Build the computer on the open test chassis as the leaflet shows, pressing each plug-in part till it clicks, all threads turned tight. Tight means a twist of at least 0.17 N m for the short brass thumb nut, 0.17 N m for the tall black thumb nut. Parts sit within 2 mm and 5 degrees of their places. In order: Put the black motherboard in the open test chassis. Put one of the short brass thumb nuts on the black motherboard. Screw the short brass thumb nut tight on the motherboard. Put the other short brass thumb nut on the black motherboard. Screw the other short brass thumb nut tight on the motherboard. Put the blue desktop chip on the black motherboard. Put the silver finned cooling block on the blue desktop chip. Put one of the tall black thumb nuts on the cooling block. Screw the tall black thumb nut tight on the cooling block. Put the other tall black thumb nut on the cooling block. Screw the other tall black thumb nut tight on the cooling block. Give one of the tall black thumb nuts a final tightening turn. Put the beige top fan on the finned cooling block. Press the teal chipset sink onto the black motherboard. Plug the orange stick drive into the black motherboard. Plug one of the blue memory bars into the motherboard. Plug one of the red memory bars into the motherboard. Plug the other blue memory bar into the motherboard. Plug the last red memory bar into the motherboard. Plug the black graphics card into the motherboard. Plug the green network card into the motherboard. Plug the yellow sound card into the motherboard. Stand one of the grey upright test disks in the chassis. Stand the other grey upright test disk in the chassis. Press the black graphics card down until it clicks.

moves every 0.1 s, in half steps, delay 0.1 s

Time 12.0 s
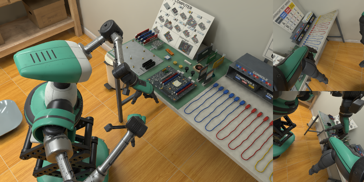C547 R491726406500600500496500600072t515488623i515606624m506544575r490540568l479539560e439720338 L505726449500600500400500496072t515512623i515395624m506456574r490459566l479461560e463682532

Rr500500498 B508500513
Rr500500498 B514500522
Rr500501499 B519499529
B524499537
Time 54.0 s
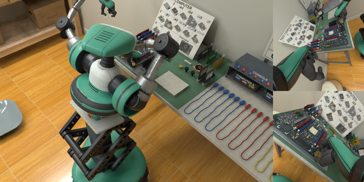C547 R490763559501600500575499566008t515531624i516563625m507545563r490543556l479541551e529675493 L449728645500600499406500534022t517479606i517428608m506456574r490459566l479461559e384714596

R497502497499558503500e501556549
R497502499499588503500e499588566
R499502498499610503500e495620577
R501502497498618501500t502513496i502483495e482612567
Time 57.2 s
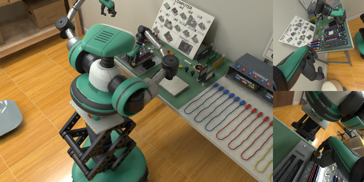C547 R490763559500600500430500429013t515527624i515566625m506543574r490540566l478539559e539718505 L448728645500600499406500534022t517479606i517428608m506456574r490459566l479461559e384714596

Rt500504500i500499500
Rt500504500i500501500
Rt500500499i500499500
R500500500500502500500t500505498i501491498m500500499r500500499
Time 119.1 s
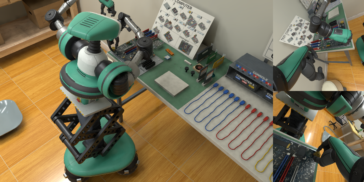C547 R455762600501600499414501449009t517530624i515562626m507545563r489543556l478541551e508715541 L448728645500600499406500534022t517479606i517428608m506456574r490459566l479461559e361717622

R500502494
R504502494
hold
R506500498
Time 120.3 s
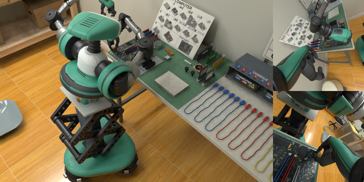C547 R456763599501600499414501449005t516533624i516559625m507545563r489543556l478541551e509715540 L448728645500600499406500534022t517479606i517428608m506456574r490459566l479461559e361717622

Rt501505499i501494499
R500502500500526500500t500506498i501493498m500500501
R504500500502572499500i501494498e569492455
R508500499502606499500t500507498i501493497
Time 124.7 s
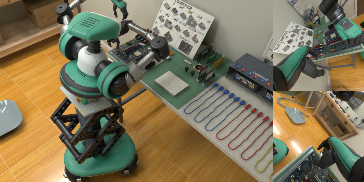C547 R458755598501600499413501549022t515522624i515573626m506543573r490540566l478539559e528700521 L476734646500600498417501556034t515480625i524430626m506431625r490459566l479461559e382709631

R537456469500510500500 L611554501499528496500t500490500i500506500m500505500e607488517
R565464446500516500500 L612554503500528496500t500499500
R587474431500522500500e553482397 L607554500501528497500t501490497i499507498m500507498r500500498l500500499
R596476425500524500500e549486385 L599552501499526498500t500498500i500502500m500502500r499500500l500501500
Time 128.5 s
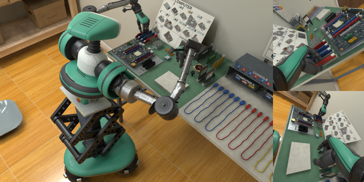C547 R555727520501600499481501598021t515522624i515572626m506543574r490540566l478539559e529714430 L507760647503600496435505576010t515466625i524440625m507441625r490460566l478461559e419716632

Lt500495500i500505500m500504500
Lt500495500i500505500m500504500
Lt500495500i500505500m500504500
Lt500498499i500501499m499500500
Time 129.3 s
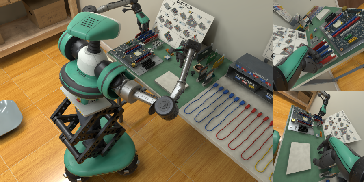C547 R555727520501600499481501598021t515522624i515572626m506543574r490540566l478539559e529714430 L507760647503600496436505576001t515461624i524445625m506445624r490460563l479461557e419716632

Lr500500497l501499498
Lr500500497l501499498
Lr500500497l500500498
Lr500500497l500500498
L500502500
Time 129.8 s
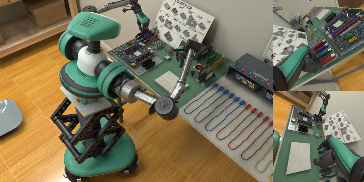C547 R555727520501600499481501598021t515522624i515572626m506543574r490540566l478539559e529714430 L507760647503600496436505576001t515461624i524445625m507445624r491460560l479460554e419716632

L500496500r500499498l500499498
L498486501
L498478501
L500466500r499499499l500499499e506480498
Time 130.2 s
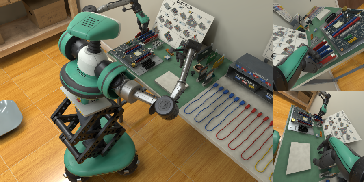C547 R555727521500600499481501598021t515522624i515572626m506543574r490540566l478539559e529714430 L507758647503600496435505576001t515461624i524445625m507445625r491459558l479459552e419715632

L499456498e506476498
L499448498e507474497
L500446500t502484494r500499499
L500450500
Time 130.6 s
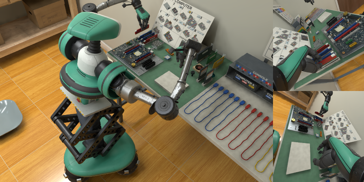C547 R555727521501600499481501598021t515522624i515572626m506543574r490540566l478539559e529714430 L507748647503600496436504576001t515461624i524445625m507445625r490458557l478459551e420710631

L500466500
L500482500
L500492500
hold
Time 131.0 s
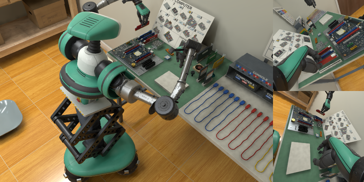C547 R555727521501600499481501598021t515522624i515572626m506543574r490540566l478539559e529714430 L507744647503600496436504576001t515461624i524445625m507445625r490458556l478459551e421709631

hold
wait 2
R499494498 L500494500
R499482498499500498500e497486499 L499482498e507508497
R497466497501500497500e497472499 L497464499e510506492
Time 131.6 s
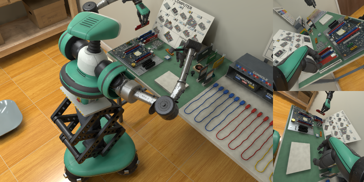C547 R555725520501600499481501598021t515522624i515572626m506543574r490540566l478539559e529713430 L507741647503600496436504576001t515461624i524445625m507445625r490458556l478459551e421709631

R497452497e496460500 L496452500e514494486
R497450497e499462503 L495450498e519486482
R497450499e500458504 L499450498500500500500e520476480
R500460500e498460501 L500460500e516470479
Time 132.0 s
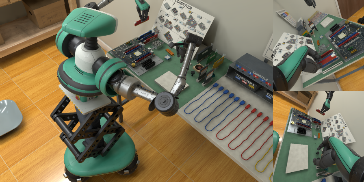C547 R555715520501600500481500598021t515522624i515572626m506543574r490540566l478539559e529705430 L506731647503600497436505576001t515461624i524445625m507445625r490458556l478459551e425706627

R500458500e496460501 L500462500e516466479
R500460500e496462501 L499462498e516462479
R500460500e496460501 L499460498e517458477
R500458500e496458501 L500458500e520452473
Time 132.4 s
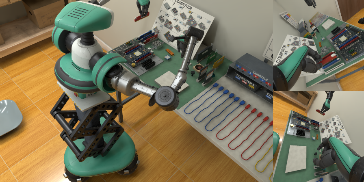C547 R555706520501600500481500598021t515522624i515572626m506543574r490540566l478539559e528696430 L506722647503600497436505576001t515461624i524445625m507445625r490458556l478459551e428699623

R500454500e497456503 L500456500e522448473
R500454500e498458505 L500456500e523444470
R503456501e500460506 L500458500e525438469
R503458501e500464506 L502460499499500503500m499508496r500499499e529432463
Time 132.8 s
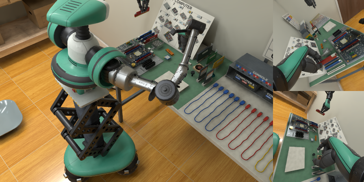C547 R555696520501600500481500598021t515522624i515572626m506543574r490540566l478539559e528688431 L506713647503600497436505576001t515461624i524445625m507445625r490458556l478459551e433687617

R501464502e501472508 L501466497e530434465
R502474499498500501500e500476504 L501476497e532428460
Re500488506 L499490496501502502500e521458471
R500498500 Le510492488
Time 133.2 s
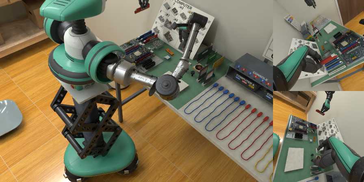C547 R555692520501600499481501598021t515522624i515572626m506543574r490540566l478539559e528682433 L507708647503600496436505577001t515461624i524445625m506445625r490457556l478459551e438674610

hold
L500496504500498500500
hold
Ri500501500
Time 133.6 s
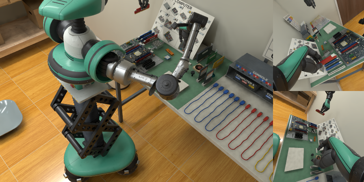C547 R556692521501600499481501598021t515522624i515572626m506543574r490540566l478539559e528683433 L507709647502600496435505576001t515461624i524445625m506445625r490457556l478459551e438676610

Rt500494501i500506500 L500494496500498500500
Ri500506500 L503492492498496501500
Rt500495500 L509488484494490502500
L514482474491482504500
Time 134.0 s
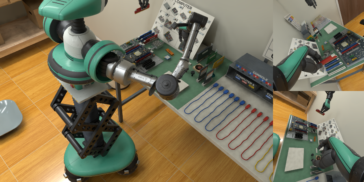C547 R555692520501600499481501598029t515517625i515578626m506543574r490540566l478539559e528683433 L507708645502600494433505574001t515461624i524445625m506445625r490457556l478459551e438680610

L514478465489478504500
L514474463487476505500
L515474460487476505500
L517474459487476505500
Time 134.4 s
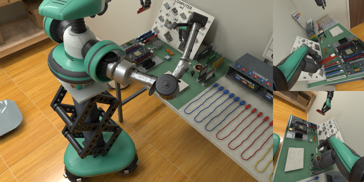C547 R555692520501600499481501598030t515516624i515578626m506543574r490540566l478539559e528683433 L510703637500599486422508562001t515461624i524445625m506445625r490457556l478459551e437689611

L519476459485476506500e499526496
L517474459485474506500
L515476460488474507500
L517474459487476505500e496518500
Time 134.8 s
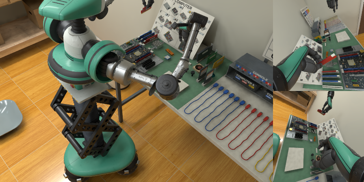C547 R555692520501600499481501598030t515516624i515578626m506543574r490540566l478539559e528683433 L514698627499597476411510544001t515461624i524445625m506445625r490457556l478459551e437695610

R499498503503500501500 L517476461487476505500e494514500
R497496510506502500500 L516480462485474506500t501485494
R493492522513502500500 L516482464487474505500
R488490537520502501500 L516482464487476505500e494514500
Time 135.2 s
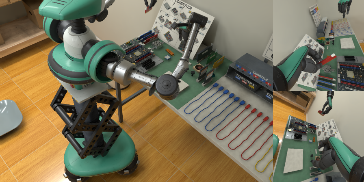C547 R555692523501600504482497598030t515516624i515578626m506543574r490540566l478539559e528683433 L517694620500595468405510528001t515461624i524445625m506445625r490457556l478459551e437699609

R485488551529502502500 L516484464487476505500e491512504
R482486560535504502500 L515488467485476506500
R478484566537504501500 L514490469487476505500
R479482568539504500500 L514490469487474505500
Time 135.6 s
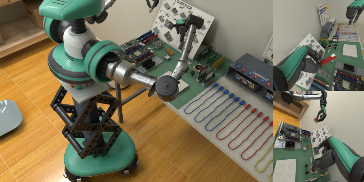C547 R551689535500597525484475596030t515516624i515578626m506543574r490540566l478539559e527685432 L521691612503591459401508511001t515461624i524446625m506445624r490457556l478459551e436701609

R477482569540504500500 L515490467487474505500
R475478563541504502500 L515490467487476505500e500512494
R470474556541504502500 L515490467487476505500e494506502
R466470551541504502500 L513490467487476505500e493504503
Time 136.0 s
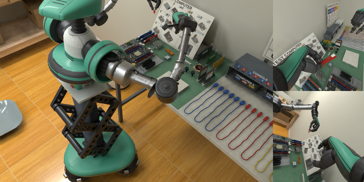C547 R545683551501584554488447584030t515516624i515578626m506543574r490540566l478539559e527687431 L524689604508587451401503490001t515461624i524446625m506445624r490457556l478459551e436704608

R464468548539504502500 L513492467487476505500e499508498
R463464544539504502500 L514490469487478505500
R463470548539506500500 L512494474489482504500
R461474555540506500500 L508494482493488503500
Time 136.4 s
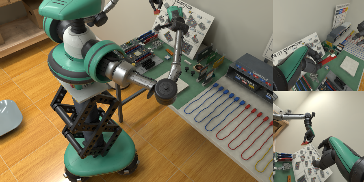C547 R539677560502569572491428569030t515516624i515578626m506543574r490540566l478539559e527689431 L527688598512583445403499477001t515461624i524446625m506445624r490457556l478459551e436705607

R462490563532504501500 L503496490496492501500
R469510565522502502500
R478520555
R486520537506500500500
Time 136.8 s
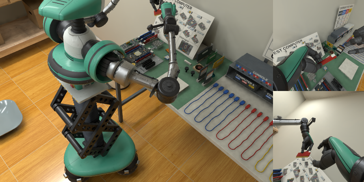C547 R532677573503556583493418556030t515516624i515578626m506543574r490540566l478539559e530693439 L527687597514582444404498473001t515461624i524446625m506445624r490457556l478459551e436706607

R492512518
hold
hold
hold
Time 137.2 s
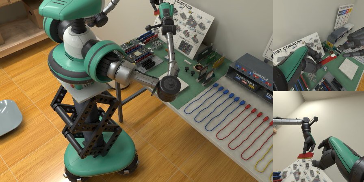C547 R531679575503555584492417555030t515516624i515578626m506543574r490540566l478539559e531694441 L527687597514582445404498473001t515461624i524446625m506445624r490457556l478459551e436706607

hold
R501502504498500501500
R501504508
R500508513
R499510515498500501500
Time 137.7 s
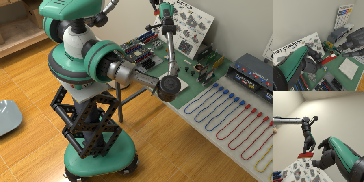C547 R531679577503556583492417556030t515516624i515578626m506543574r490540566l478539559e531695442 L527687597514582445404498473001t515461624i524446625m506445624r490457556l478459551e436706607

R497510516
R497508516
R497510514e503504514
R496510512e502504512
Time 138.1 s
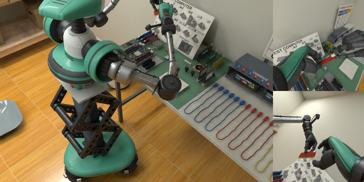C547 R531682580502556582493418556030t515516624i515578626m506543574r490540566l478539559e532696446 L527687597514582445404498473001t515461624i524446625m506445624r490457556l478459551e436706607

R498508511500502500500e502506512 Lt502485495i498509496
R498508511
R497506510
R498504507
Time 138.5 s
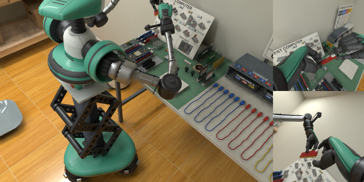C547 R530683582503557582493418557030t515516624i515578626m506543574r490540566l478539559e532698448 L527687597514582445404498473001t515462624i524446625m506445624r490457556l478459551e436706607

hold
R498500501
hold
hold
hold
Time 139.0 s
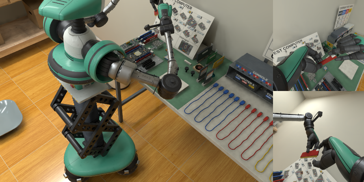C547 R530684583503557582493418557030t515516624i515578626m506543574r490540566l478539559e532699448 L527687597514582445404498473001t515462624i524446625m506445624r490457556l478459551e436706607

R498498501499498498500
R496498500500496496500
R496498500502496495500
R496498500502496495500
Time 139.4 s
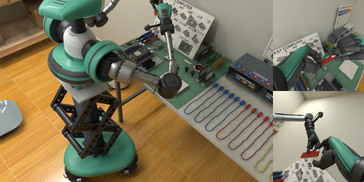C547 R530684583502556583490418556030t515516624i515578626m506543574r490540566l478539559e533697448 L527687597514582444404498473001t515462624i524446625m506445624r490457556l478459551e436706607

R498500501
hold
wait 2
Rt500506500i500494499
hold
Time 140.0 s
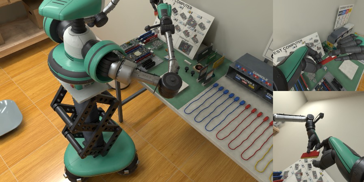C547 R529684583502556583489418556028t515517624i515577626m506543574r490540566l478539559e533696448 L527687597514582444404498473001t515462624i524446625m506445624r490457556l478459551e436706607

Ri500494500
Rt500504500i500496500
Rt500504500i500496500
Ri500495500
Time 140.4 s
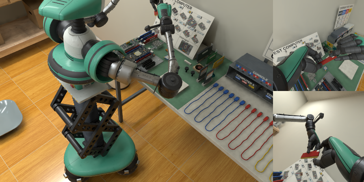C547 R529684583502556583489418556018t515524624i515570625m506543574r490540566l478539559e533696448 L527687597514582444404498473001t515462624i524446625m506445624r490457556l478459551e436706607

Rt500504500i500495500
Rt500503499i500496499
Rt501511497i501490497m500500498r500500498l501500498
Rt502518495i503483495m500500497r500500497
Rt502519495i503482495m500500497l501500497
Rt501519495i502481494m500500497r500500497
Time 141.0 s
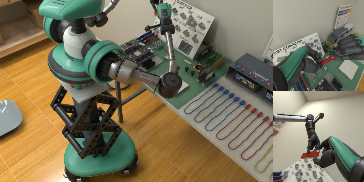C547 R529684583502556583489418556015t515526624i516568625m506543571r491540563l479539557e533696448 L527687597514582445404498473001t515462624i524446625m506445624r490457556l478459551e436706607

Rm500500497r500500497l500500498
Rm500500497l500500498
Rt502519495m500500497r499500497l500501498
Lt501492498i499504499m500504498
Rm500500497r500501497l500501498 Lt500501500i500501500m500501500
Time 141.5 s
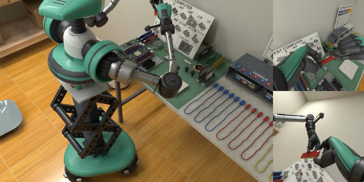C547 R529684583502556583489418556015t515526624i515568625m507544567r490540559l479540554e533696448 L527687597514582445404498473001t515462624i524446625m506445624r490457556l478459551e436706607

Li500499500m500499500
Lt500501500i500498500m500498500
Rm500501498r499501498l500501498 Lt500501500i500497500m500497500
Lt500502500i500497500m500497500
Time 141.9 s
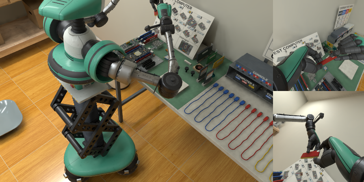C547 R529684583502556583489418556015t515526624i515568625m507544564r490541557l479541552e533696448 L527687597514582444404498473006t515464625i524444625m507443625r490457556l478459551e436706607

Lt500508500i500492500m500492500r500501504l500500502
Rm500501499r500502499 Lt500510500i500489500m500490500l500501503
Lr500502507l501502506
hold
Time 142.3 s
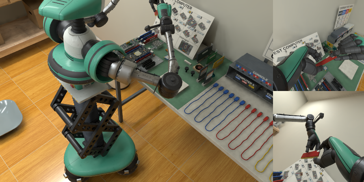C547 R529684583502556583489418556016t515526624i515568625m507545563r490543556l478542551e533696448 L527687597514582444404498473026t514474625i524433625m507433625r490459562l479460556e436706607

Lr500499503l500500503
Lr500500502l500500502
Lr500500502l500500502
hold
Lr500501501
Lr500501501
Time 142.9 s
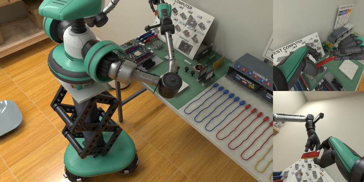C547 R529684583502556583489418556016t515526624i515568625m507545563r490543555l478542551e533696448 L527687597514582444404498473028t514475625i524432625m507432625r490460566l479460559e436706607

L501498502
L499494503
L498490505
L497488508
L496484512
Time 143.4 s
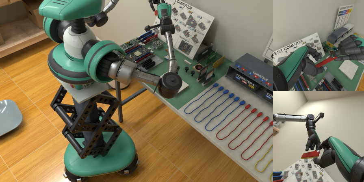C547 R529684583502556583489418556016t515526624i515568625m507545563r490543555l478542551e533696448 L527686598514582445404498473028t514475625i524432625m507432625r490460566l479460559e437705607

L496476517
L494468519
L493466522
L493466522
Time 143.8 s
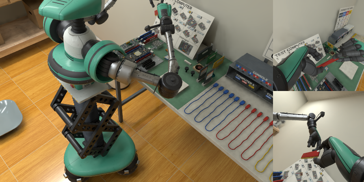C547 R529684583502556583489418556016t515526624i515568625m507545563r490543555l478542551e533696448 L526680602514582444404498473028t514475625i524432625m507432625r490460566l479460559e437700608

L495468521
L496472517
L496478512
L497486508
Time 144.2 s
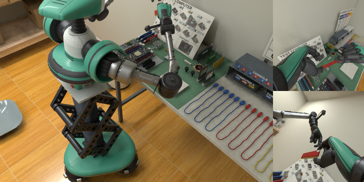C547 R529684583502556583489418556016t515526624i515568625m507545563r490543555l478542551e533696448 L525674606514582445404498473028t514475625i524432625m507432625r490460566l479460559e438695609

Rt501519495 L498488505
L498492505
L499496503
hold
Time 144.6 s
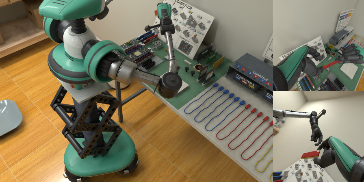C547 R529684583502556583489418556016t514526624i515568625m507545563r490543555l478542551e533696448 L525673607514582445404498473028t514475625i524432625m507432625r490460566l479460559e438693609

hold
R503498490498500501500
R506498481492502501500
R510498464485504501500
R515498449480504503500
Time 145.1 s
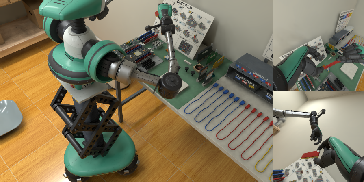C547 R531684580503560580490421560016t514526624i515568625m507545563r490543556l478542551e532694445 L525673607514582445404498473028t514475625i524432625m507432625r490460566l479460559e438693609

R519496437476506505500
R522494434474506505500
R523496431474506504500 L495502498503500501500
R523498431472506504500 L488504496508498503500
